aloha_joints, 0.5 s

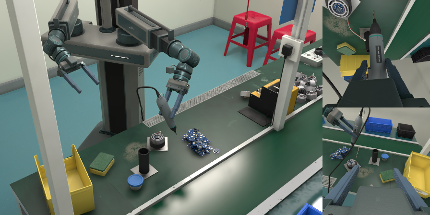R joints -22 3 15 55 -51 -66, 524 181 273, 36 82 -45, 92 -40 1, 80. L joints 51 43 45 43 -71 100, 525 515 213, 70 -15 -70, 32 94 12, 42. Torso joints 640. Camera 1635 856 1027, -79 -26 -56, -32 95 1
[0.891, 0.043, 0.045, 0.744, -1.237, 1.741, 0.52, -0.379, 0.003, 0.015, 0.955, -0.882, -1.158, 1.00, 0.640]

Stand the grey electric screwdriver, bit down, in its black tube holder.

[0.780, 0.057, 0.060, 1.040, -1.148, 1.793, 0.40, -0.379, 0.003, 0.014, 0.956, -0.882, -1.159, 1.00, 0.640]
